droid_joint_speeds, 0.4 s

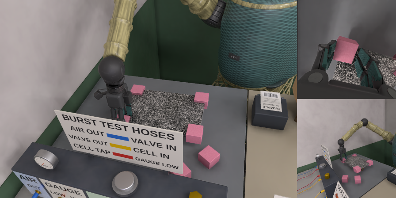R joints 133 12 33 85 -36 -61 94, 834 -68 108, 0 0 -100, -84 -54 0, 59. Torso joints 490. Base. Camera 1156 547 806, -44 -60 -67, -75 66 -9

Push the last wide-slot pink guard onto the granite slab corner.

[0.01, 0.00, 0.00, 0.03, 0.00, 0.01, 0.01, 0.47, 0.000, 0.000, 0.000, 0.000]
